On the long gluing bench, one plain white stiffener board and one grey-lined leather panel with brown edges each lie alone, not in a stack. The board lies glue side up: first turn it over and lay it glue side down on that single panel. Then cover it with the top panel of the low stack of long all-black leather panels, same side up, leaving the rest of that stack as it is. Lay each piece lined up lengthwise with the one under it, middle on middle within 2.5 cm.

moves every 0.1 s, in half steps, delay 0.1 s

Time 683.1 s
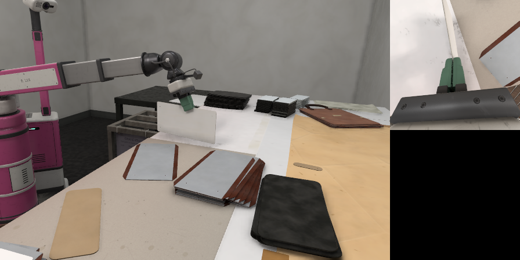C517 R497560522539590480446504416001e454520536

R480464447511524491500
R476476436512528489500
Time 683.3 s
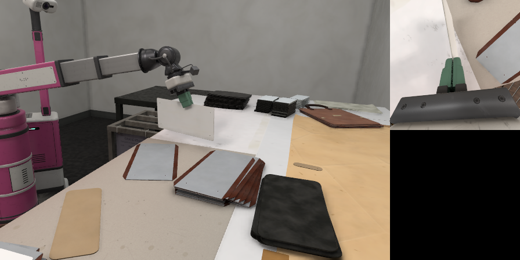C517 R495556517540589480440509421001e451517532

R472486433514532488500
R469494432515532485500
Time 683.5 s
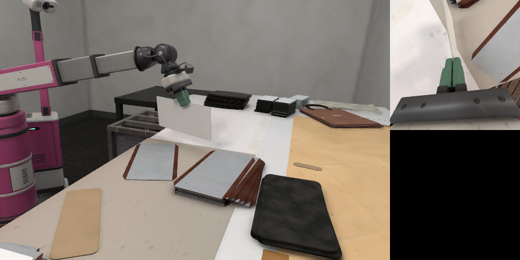C517 R493555510542589480432516429001e448516526

R469498432515532485500
R467500433512532484500
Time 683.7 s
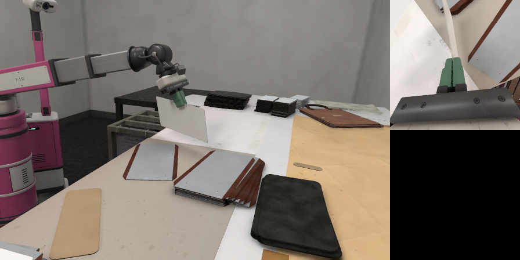C517 R489555501545587479424525441001e444517520

R466502434512532484500
R465504437509532483500
